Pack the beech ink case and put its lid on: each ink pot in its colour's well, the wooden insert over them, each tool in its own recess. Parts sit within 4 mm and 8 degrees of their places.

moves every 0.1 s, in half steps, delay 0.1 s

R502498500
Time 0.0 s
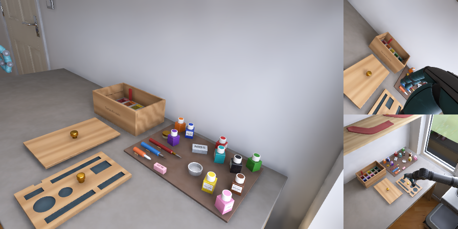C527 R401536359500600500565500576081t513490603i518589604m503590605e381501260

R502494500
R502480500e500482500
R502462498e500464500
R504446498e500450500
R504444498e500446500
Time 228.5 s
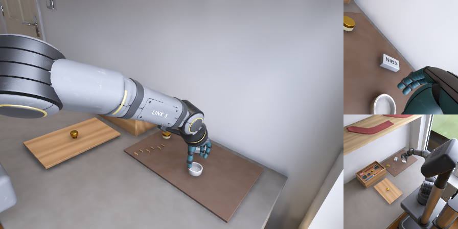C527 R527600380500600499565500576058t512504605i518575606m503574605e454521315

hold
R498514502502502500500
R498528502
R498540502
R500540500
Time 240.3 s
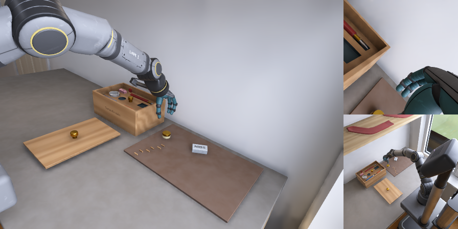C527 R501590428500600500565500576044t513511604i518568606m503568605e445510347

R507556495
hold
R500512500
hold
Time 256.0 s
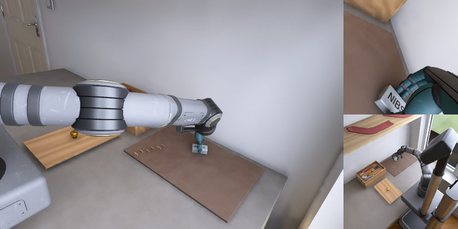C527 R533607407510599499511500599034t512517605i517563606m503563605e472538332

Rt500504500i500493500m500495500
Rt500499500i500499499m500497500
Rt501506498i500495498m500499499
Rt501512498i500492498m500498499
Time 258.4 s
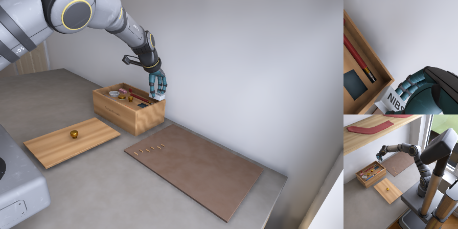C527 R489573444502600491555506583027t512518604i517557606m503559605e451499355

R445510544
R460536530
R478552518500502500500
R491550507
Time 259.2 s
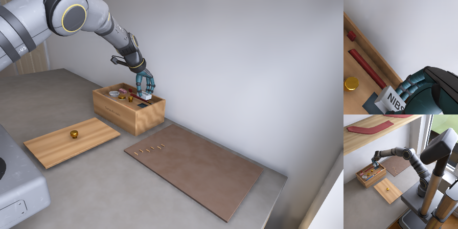C527 R478579453500600490563508577027t512518604i517557606m503559605e445502364

hold
R500518500500504500500
R500534500500506500500
R500546500
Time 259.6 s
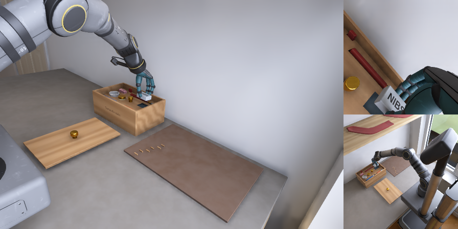C527 R478581453500600490563507577027t512518604i517557606m503559605e445502365

R500546498
R500536498
R500526498
R504514500
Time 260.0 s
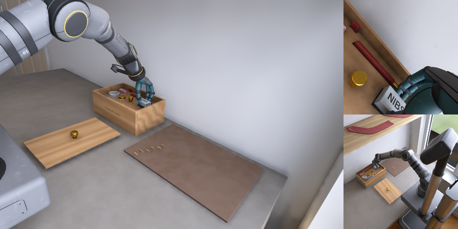C527 R478587453500600490565508576027t512518604i517557606m503559605e444505367

R506506501
R506502501
R506502499
R504504498
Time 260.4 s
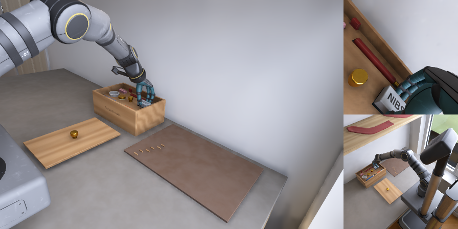C527 R478589453500600490565507576027t512518604i517557606m503559605e445506367

R502508498
hold
Rt502515497
hold
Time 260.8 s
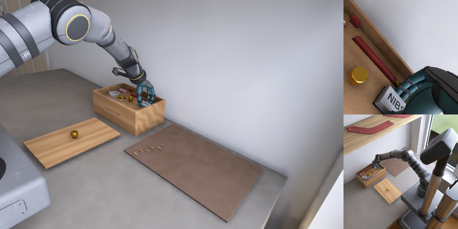C527 R479590453500600490565507576027t512518604i517557606m503559605e445507368

hold
Rt502511498i500492498m500497499
Rt501504500i500497500m500499500
Rt500499500i500501500m500501500
Rt500499500m500502500
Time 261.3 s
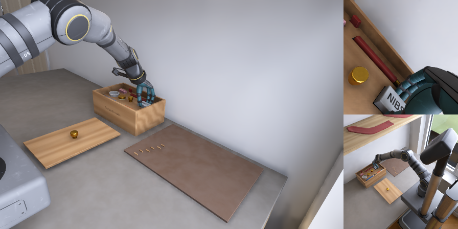C527 R478590453500600490565507576029t513517605i518558606m503559605e445507368

Rt500499500i500502500m500502500
Rt500498500i500503500m500503500
Rt500496500i500507500m500504500
Ri500507500
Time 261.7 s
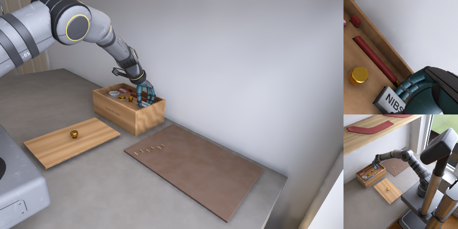C527 R478590453500600490565507576033t512515605i518560606m503562605e445507368

Rt500499500i500506500
Ri500504499
hold
Rt500501500
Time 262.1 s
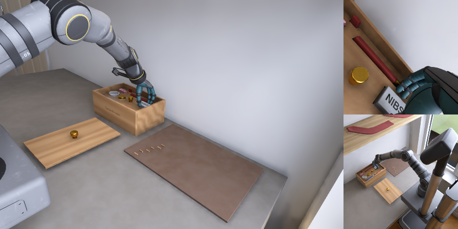C527 R478590453500600490565507576040t512513605i518566605m503564605e445507368

Ri500499500
Ri500498501
hold
Ri500498500
Ri500498500
R502496500i500498500
R502472500
R498444498
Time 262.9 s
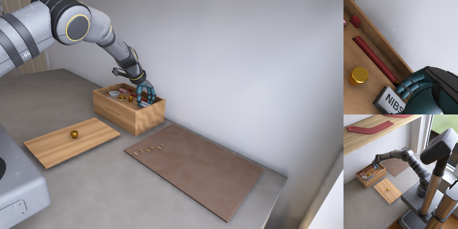C527 R479590453500600490565507576038t512514605i518565605m503564605e445507368

R480424484e496452469
R462424467500498500500i500501500e489434458
R450442460500486502500e489434452
R448468460500472502500e496446451
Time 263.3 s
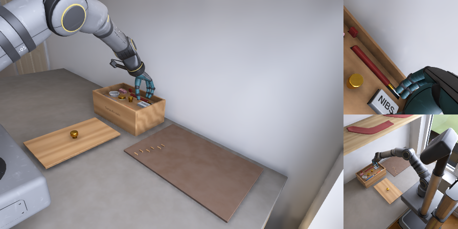C527 R476581451500600490565507576038t512514605i518564605m503564605e444501364

R450488460502460502500
R452500462502454504500
R450506460504450504500
R447510458504450504500
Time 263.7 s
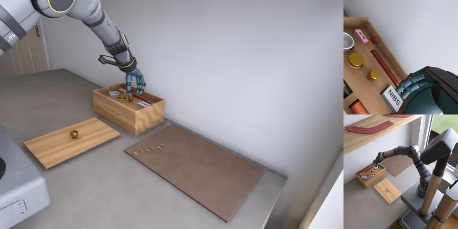C527 R468577445501600491550507586038t512514605i518565605m503564605e444493356

R441514453504450504500
R435516450502450504500
R432520448502450504500
R430522446504448502500
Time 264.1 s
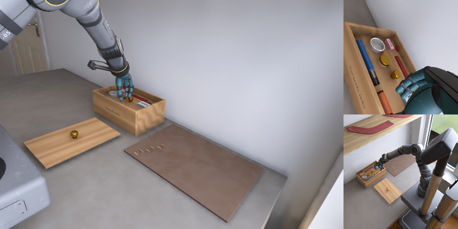C527 R459579438501600493525506597038t512514605i518565605m503564605e446490349

R428522443504448504500
R428522443504450504500
R430522446502450504500
R432522448504450504500
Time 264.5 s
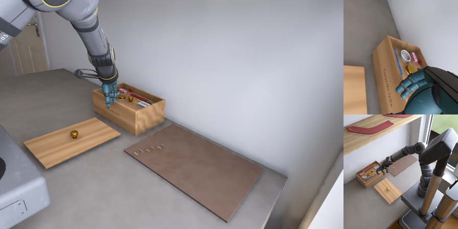C527 R447583430502600495497505600038t512514605i518565605m503564605e450490341

R437522450502448504500
R443520455504450504500e559558459
R450520462504450504500
R454518464504450504500
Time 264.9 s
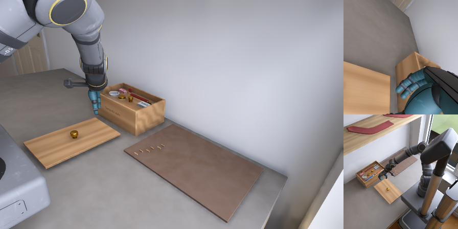C527 R437586422501600497470503595038t512514605i518565605m503564605e458496335

R457518469504450504500
R458520467504454502500
R452530462502468502500
R446542460
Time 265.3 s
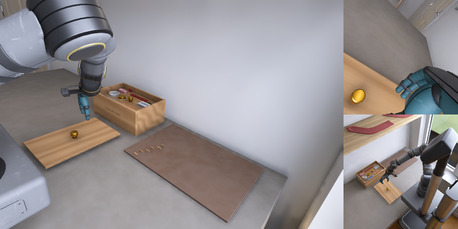C527 R430589417500600499445501584038t512514605i518565605m503564605e465506330

R454554464
R467558474
R482544484
R491526491
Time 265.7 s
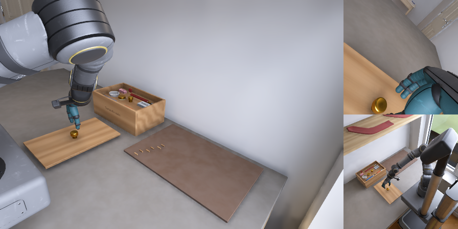C527 R422597412500600500439500579038t512514605i518565605m503564605e465507333

hold
hold
hold
hold
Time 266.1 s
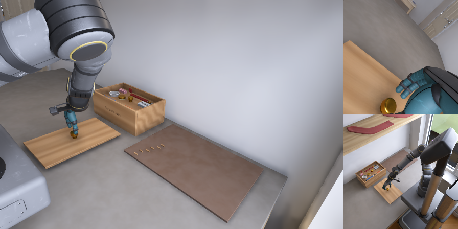C527 R421600411499600499439500579038t512514605i518565605m503564605e465506335

R502514502500498500500
R502528502502498498500
R502538502
R502538502
R502528500
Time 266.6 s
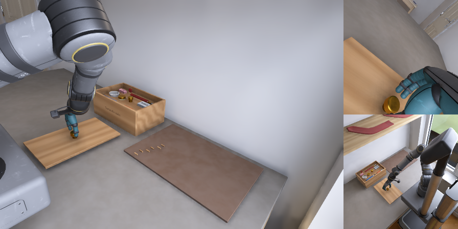C527 R421604411500600500439500579038t512514605i518565605m503564605e465507337

R500516500
hold
hold
hold
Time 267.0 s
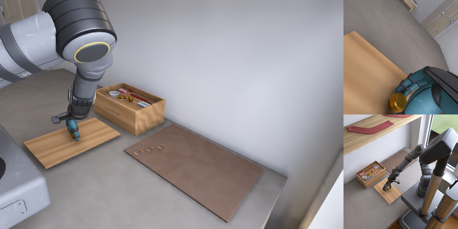C527 R421607411500600500438500579038t512514605i518565605m503564605e464508339

Rt500503500i500497500m500497500
Rt500506500i500495500m500495500
Ri500495500m500495500
Rt500506500i500494500m500495500
Rt500505500i500494500m500495500
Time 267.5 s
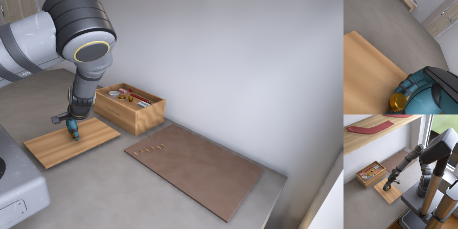C527 R421607411500600500439500579030t512518605i518561606m503560605e464508340

Rt500506500i500494500m500495500
Rt500505500i500494500m500495500
Rt500501500i500494500m500495500
Ri500499500m500495500
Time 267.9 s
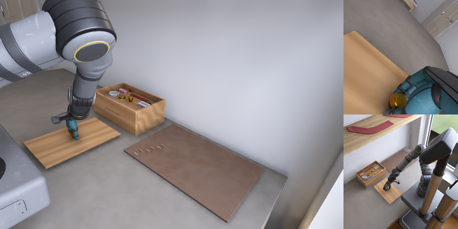C527 R421607411500600500439500579019t512523605i518554606m503554605e464508340

Rt500500499m500495500
Rt500504499i500496499m500499500
Rt501511498i500491498m500499499
Rt502518495i499487496m500497498
Rt502522493i499485495m501494497
